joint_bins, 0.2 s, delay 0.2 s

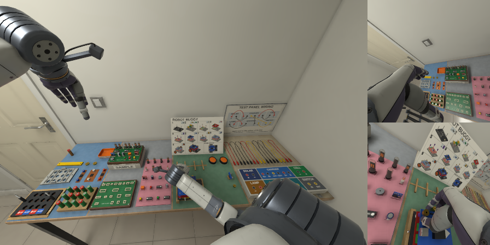R joints 1 16 -15 108 -19 -91 67, 466 -286 92, 0 0 -100, 61 -79 0, 9, tips 17 30 124, 15 63 126, 7 44 64, -9 41 57, -22 42 52. L joints 107 12 -74 78 68 -96 61, 612 -8 590, 0 0 -100, -100 0 0, 96, tips 15 12 123, 21 -106 124, 4 -106 125, -13 -107 122, -28 -104 102. Torso joints 859. Base. Camera 118 -54 788, 65 -50 -57, -61 -80 0

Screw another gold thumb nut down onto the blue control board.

129 173 116 125 196 181 67 14 127 132 128 128 121 127 127 128 135 127 128 135 129 126 133 128 128 128 128 128 128 129 255 128 128 128 128 128 128 128 128 128 128 128 128 128 128 128 128 128 128 128
